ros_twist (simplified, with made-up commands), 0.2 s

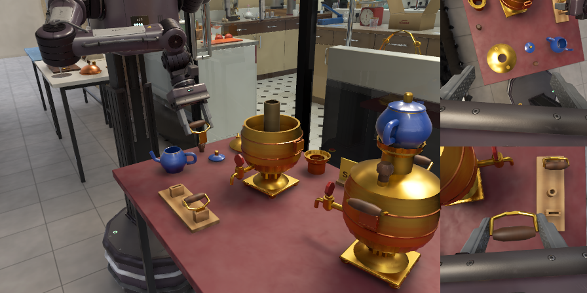R 508 -74 186, 48 -2 -87, -5 -100 0, 65. L 343 262 462, 33 -28 -90, -42 -90 12, 110. Base. Camera 1295 -607 540, -73 56 -40, 62 78 -4

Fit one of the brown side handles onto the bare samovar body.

right_twist: {linear: {x: 0.031, y: 0.198, z: 0.122}, angular: {x: -0.01, y: 0.03, z: 0.16}}
right_gripper: {position: 0.055}
left_twist: {linear: {x: 0.001, y: 0.002, z: -0.001}, angular: {x: 0.00, y: 0.00, z: 0.00}}
left_gripper: {position: 0.110}
cmd_vel: {linear: {x: 0.000, y: 0.000}, angular: {z: 0.00}}
